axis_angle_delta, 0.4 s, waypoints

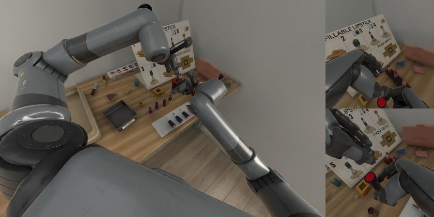R 518 122 96, -7 77 -63, 98 -6 -18, 4, tips 15 32 123, 25 61 124, 6 44 68, -13 40 59. L 551 131 187, 24 -37 -90, -87 -49 -3, 33, tips 17 -22 123, 26 -72 124, 6 -71 124, -13 -40 67. Base. Head 22 54. Camera 118 27 491, 55 22 -81, 37 -93 0

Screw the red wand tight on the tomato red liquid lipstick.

right position: -0.1 0.0 0.0; rotation: -0.28 0.69 0.67 0.2; gripper: 0.0; thumb: 0.3 1.3 -0.4; index: -0.1 -1.3 -0.5; middle: 0.0 0.0 -0.4; ring: 0.0 0.2 -0.3
left position: -0.1 0.0 0.0; rotation: 0.17 0.28 0.94 0.6; gripper: 3.1; thumb: 0.0 -0.2 0.0; index: 0.0 0.2 0.0; middle: 0.0 0.2 0.0; ring: 0.0 0.0 0.0
base: 0.0 0.0 0.0
head: 0.1 0.0
